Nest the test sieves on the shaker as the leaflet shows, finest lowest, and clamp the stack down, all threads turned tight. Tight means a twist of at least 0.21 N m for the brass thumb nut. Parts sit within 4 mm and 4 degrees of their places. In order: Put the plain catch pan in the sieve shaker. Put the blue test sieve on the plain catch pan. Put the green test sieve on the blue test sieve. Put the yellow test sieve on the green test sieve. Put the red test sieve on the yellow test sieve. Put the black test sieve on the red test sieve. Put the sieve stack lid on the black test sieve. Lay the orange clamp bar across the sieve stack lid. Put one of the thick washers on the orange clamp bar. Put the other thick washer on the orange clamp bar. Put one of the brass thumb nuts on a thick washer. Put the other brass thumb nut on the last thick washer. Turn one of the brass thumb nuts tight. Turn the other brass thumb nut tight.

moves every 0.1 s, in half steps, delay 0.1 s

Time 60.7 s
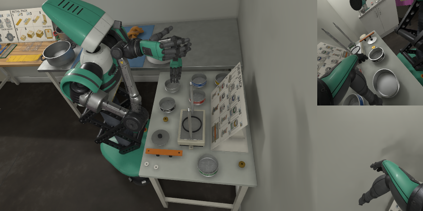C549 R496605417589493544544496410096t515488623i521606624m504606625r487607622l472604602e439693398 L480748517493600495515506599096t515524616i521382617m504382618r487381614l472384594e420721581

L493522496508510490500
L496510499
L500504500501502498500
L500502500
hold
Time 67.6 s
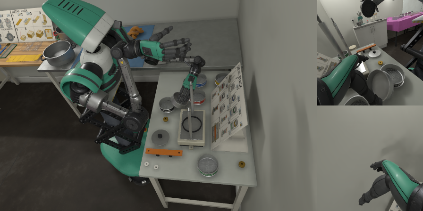C549 R496605417590493544544496410096t515488623i521606624m504606625r487607622l472604602e439693398 L493747477449586496532524592096t515524616i521383619m504381618r487381614l473387596e458714539

L519508507492524508500i500496497e540448456
L509504504497514505500i500496497e521466471
L505502503499506502500i500496497e511480487
Li500496497e507490494
Li500496497
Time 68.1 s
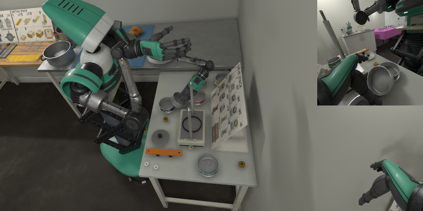C549 R496605417589493544544496410096t515488623i521606624m504606625r487607622l472604602e439693398 L496749479443582500544531584096t515524616i521383619m504381618r487381614l473387596e464705531

Li500496497
Li500496497
Li500496497
Li501497497
Li501497497
Li501497497
Li500496497
Li500496497
Li500496497
Li500496497
Li500496497
Li500496497
Li500496497
Li500496497
Li500496497
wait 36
L492512502498500499500
L485526504496498499500
L477534506496498499500
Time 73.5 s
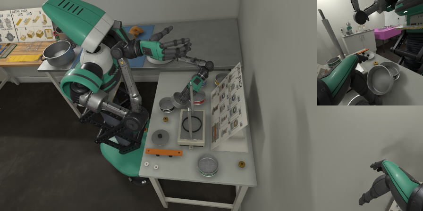C549 R496605417589493544544496410096t515488623i521606624m504606625r487607622l472604602e439693398 L495751479444583498544532584096t515524616i521383619m504381618r487381614l473387596e463707533

L476534504496498499500
L478534502
L479532499t500499501i500507503m500503502r500502502l499505504
L481526499t500495503m500505504r500504503
L485520498r500505503
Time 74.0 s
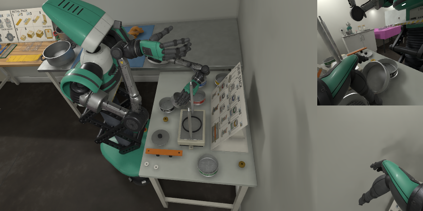C549 R496605417589493544544496410096t515488623i521606624m504606625r487607622l472604602e439693398 L490759479444583496543533584096t515523617i520391623m504384620r487383616l472391599e459713536

L491512498t500496502m500505503r500506503
Lt500498501i501497498r500504503l500499499
Lt500499500i501504501m500502500r500506504l500502501
Lt500496501i500506502m500502500r500509503l500505503
Lt501495501i500507502m500504501r500509502
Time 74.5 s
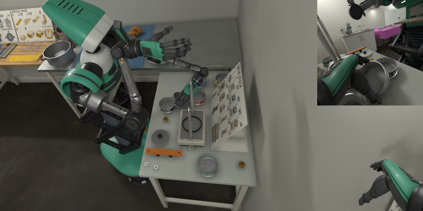C549 R496605417589493544544496410096t515488623i521606624m504606625r487607622l472604602e439693398 L489761479444583496543533584096t515519619i521396625m504389622r487392621l473397603e458714537

Lt501493502r500507501l499502501
Lm500502501
hold
Lt500494502i499506502
Lt500493502m500501500
Lt500492502i499507502
Lt500491502i500508502
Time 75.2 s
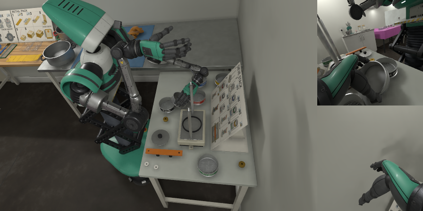C549 R496605417589493544544496410096t515488623i521606624m504606625r487607622l472604602e439693398 L489761479444583496543533584096t515516620i521395625m504392624r488399622l472402606e458714537

Li500510503m500501501
Lt499492502i500512503m500502501
hold
Lt499491502i499515504
Lt499489503m500501500
hold
Lt500487503i499516504m500502500
Lt500482503i499519503m500504501r500503500l500499500
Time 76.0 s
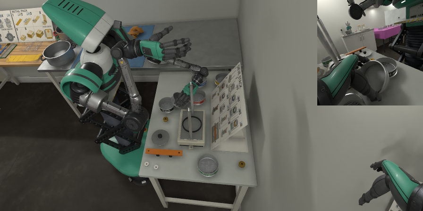C549 R496605417589493544544496410096t515488623i521606624m504606625r487607622l472604602e439693398 L489761479444583496543533584096t515514621i521395624m504395624r488399622l472402606e458714537

Lt500481504m500505502
Lt500480503i499521503
Lt500479503m500506501r500503501
L502490501t500477504r500504501
L509472502
L512450497502496499500t499478504r501502500
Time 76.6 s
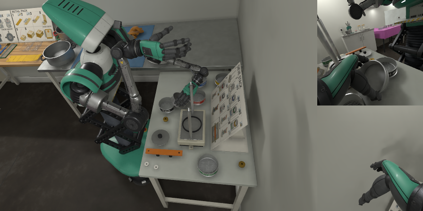C549 R496605417589493544544496410096t515488623i521606624m504606625r487607622l472604602e439693398 L489760479444583496543533584096t515514622i521397624m504396625r487401622l472401605e458713537

L505434488505486496500
L491436475508472492500
L475450461513456488500e462530566
L462466452517448487500
L457476448517444485500
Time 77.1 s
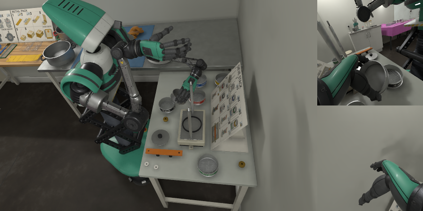C549 R496605417589493544544496410096t515488623i521606624m504606625r487607622l472604602e439693398 L488747473451587491525524594096t514515622i521397624m504397625r488401622l472401605e453718549

L460480443517444485500
L467484439517444485500
L475490432519444485500
L484496426518444483500
L492500417516444483500t500478503i499520503r500503501
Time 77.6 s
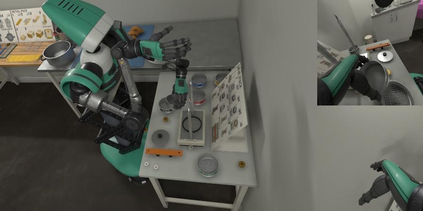C549 R496605417589493544544496410096t515488623i521606624m504606625r487607622l472604602e439693398 L480743458470594487480507598096t514514622i521397624m504396625r488401622l472401605e446722554

L501504411516444483500
L513506409518444483500
L528508414518444483500t499481503m501507501
L550508424518448483500
L569510440517454485500i498523504m501508501
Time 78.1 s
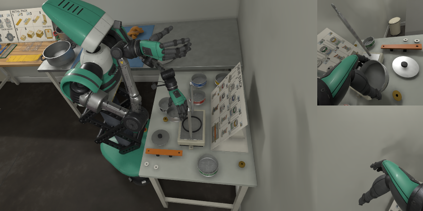C549 R496605417589493544544496410096t515488623i521606624m504606625r487607622l472604602e439693398 L483745437489599491438500578096t515513622i521395624m504395625r487400622l472401605e449723534

L576510459513462488500
L572508476510472491500
L557506489507482494500t498482503i499523504r501503500
L538502496505490495500
L520502499503494497500
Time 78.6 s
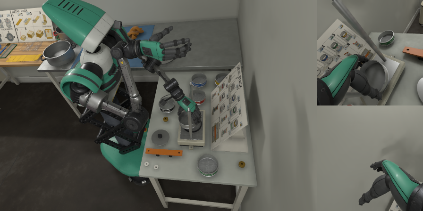C549 R496605417589493544544496410096t515488623i521606624m504606625r487607622l472604602e439693398 L500747429498600499420499560096t515514622i521396624m504395625r487401622l472401605e452719521

L510500499
L504500501501498498500
hold
Lt498482503m501506501r501504501
hold
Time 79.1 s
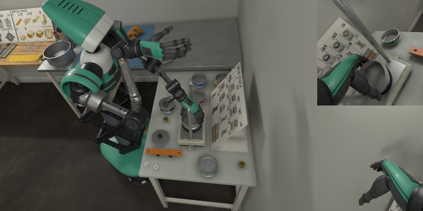C549 R496605417589493544544496410096t515488623i521606624m504606625r487607622l472604602e439693398 L502747429500600500418500558096t515514622i521396624m504396625r487401622l472401605e452718520

hold
L500502500499500502500
L502506501497500503500
L503510503497500505500
L504510505497500505500
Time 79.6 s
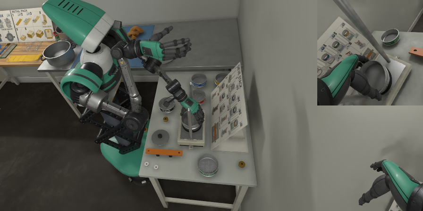C549 R496605417589493544544496410096t515488623i521606624m504606625r487607622l472604602e439693398 L502748429499600498418500558096t515514622i521396624m505396626r488401622l472401605e452719521

L503510503
L501510502
L500510500
L500510500
L500510500
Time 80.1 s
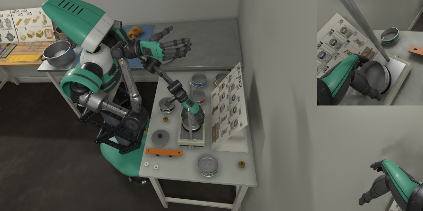C549 R496605417589493544544496410096t515488623i521606624m504606625r487607622l472604602e439693398 L502751429496600498418498558096t515514622i521396624m505396626r488401622l472401605e451719521

L498510501
L498508501
L500508500
L500510500
L501514502
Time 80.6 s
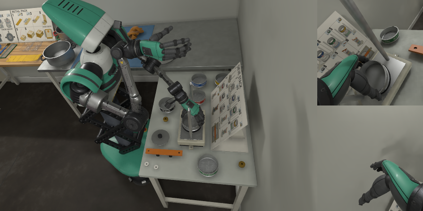C549 R496605417589493544544496410096t515488623i521606624m504606625r487607622l472604602e439693398 L502753429496600498419499558096t515514622i521396624m505396626r488401622l472401605e451720521

L500498500
Li498523504r502503500
hold
L501500502
hold
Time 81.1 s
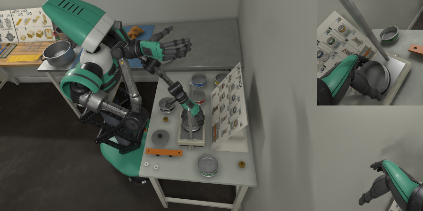C549 R496605417589493544544496410096t515488623i521606624m504606625r487607622l472604602e439693398 L502753429496600498418498558096t515514622i521397625m505396626r488401622l472401605e451720521

hold
Lt499490503i498514503m500504501r500502500
L500498500t500498501i500502501m500501500r500501500
Lt501500500i500499500m500499500r500499500l500499500
L498496501t501499500i500498499m500497499r500497500l500499499
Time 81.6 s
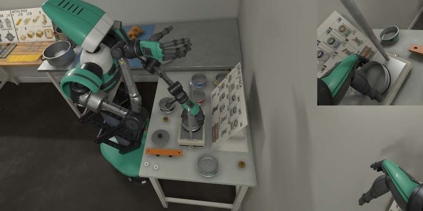C549 R496605417589493544544496410096t515488623i521606624m504606625r487607622l472604602e439693398 L502753429496600498418498558096t515518621i521396625m505396626r488402622l472401605e451720521

Lt500499500i500498500m500497499r500497500l500498499
L498492501t502501500i500498500m500497499r500497500l500497498
L500480500t501505498i500493497m500493496r500491498l500492496
L498464501t499509495i500490494m500489493r500485494l500489493
L484452502t496508495i500493495m500489493r500487494l499485489
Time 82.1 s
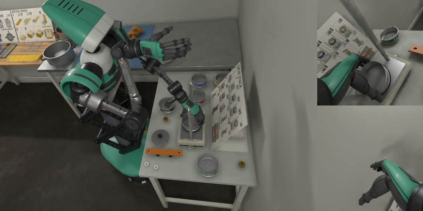C549 R496605417589493544544496410096t515488623i521606624m504606625r487607622l472604602e439693398 L502750429497600498418499558096t517520620i521392623m505390623r488393621l473398604e451719521

L464452506t498504497r500491495
L431468513t501500499i500495496m500498499r500496497
L404490520t501499499i500496497l499497497
L392506531500498500500t500499499l499497497
L403512549e467534553
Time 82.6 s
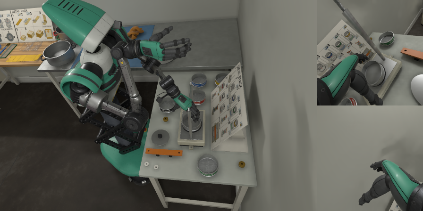C549 R496605417589493544544496410096t515488623i521606624m504606625r487607622l472604602e439693398 L487743432497600497418499558096t515525616i521382617m505382618r488382614l473388597e447724527

L435520574502494501500e470526572
L474528596502490501500
L510532607502488499500t501500500
L529532608502490499500
L541528605504490499500
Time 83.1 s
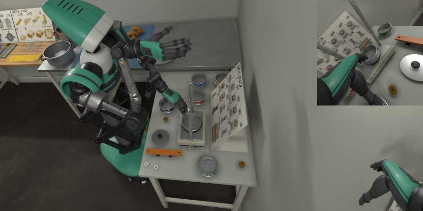C549 R496605417589493544544496410096t515488623i521606624m504606625r487607622l472604602e439693398 L479748453498600497414500552096t515524616i521382617m504382618r488381614l473388597e440728548

L547524603504490499500
L551520602502490499500e486476585
L554516601502492499500
L560512600502494499500
L564508597500494500500l499497497
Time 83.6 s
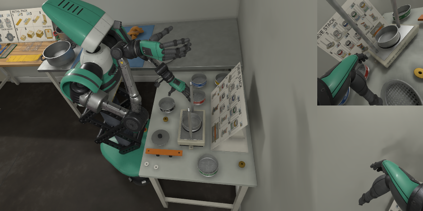C549 R496605417589493544544496410096t515488623i521606624m504606625r487607622l472604602e439693398 L491754479499600499411500545096t515524616i521382617m504382618r488381614l473388596e436723568

L566504596499494498500
L566502596
L566500596502496499500
L565502594500494500500
L564502590
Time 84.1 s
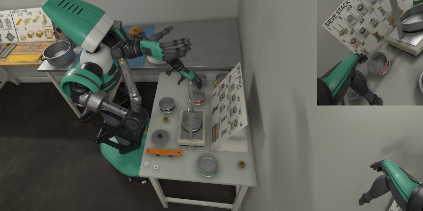C549 R496605417589493544544496410096t515488623i521606624m504606625r487607622l472604602e439693398 L508755502499600499409500542096t515524616i521382617m505382618r488381614l473388596e434714581

L561502587499496498500
L553500575501496498500
L541500559
L528500540
L517500524500498500500
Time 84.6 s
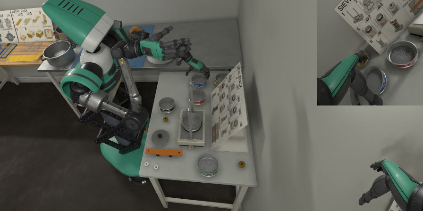C549 R496605417589493544544496410096t515488623i521606624m504606625r487607622l472604602e439693398 L522755521500600499408500539096t515524616i521382617m504382618r488381614l473387596e435709586

L509500512
hold
L501498502
hold
hold
hold
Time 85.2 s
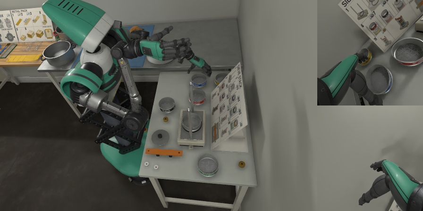C549 R496605417589493544544496410096t515488623i521606624m504606625r487607622l472604602e439693398 L524755523500600499408500538096t515524616i521382617m504382618r488381614l472387596e435708586

R502518493495496504500 L500516500502500499500
R506540484488494508500 L500532500
R509570473481490513500 L498542499
R511590466474486518500 L499540498t500499501i500503502m499502502r500502502l499504503
R515602463470484520500 L498536501t500495503i500505503m499504503r500504503e499504496
R514606461468482521500 L500528500i500505503m500505503r500505503
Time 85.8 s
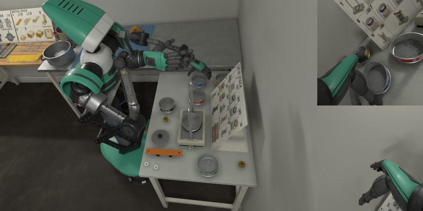C549 R498621412586509551552488415096t515488623i521606624m504606625r487607622l472604602e429705391 L524764523500600500408500538096t515524616i521384618m504383619r488382615l472390599e434711584

R515606463468482521500 L501516502i500504503m500505503r500506503
R517608462468482521500 Lt500498501i500503502m500504502
R517606462470484520500e433532466 Lt500498501
R517606462470484520500e435526468 Lt500498501m500501501
R517606462468484521500 Lt500499500i500502501m500501501
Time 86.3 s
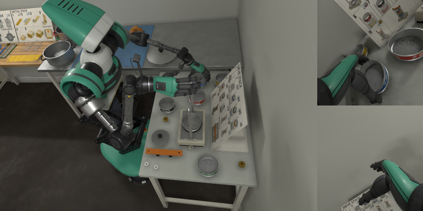C549 R502649403573538557567478429096t515488623i521606624m504606625r487607622l472604602e412715384 L524767523500600500408500538096t515518620i521389621m504389622r488389619l472394601e434711584

R517608462468482521500 Lt500493502i500506502m500503501
R517606464470482520500 Lt500499500i500501500m500501500
R517606464470484520500 Lt500494502i500502501m500502500
R517606464468484519500 Lt500503500i500497499m500498500l499496498
R517608464468484519500 Lt500501500i500499499m500500501r499502502l500499499
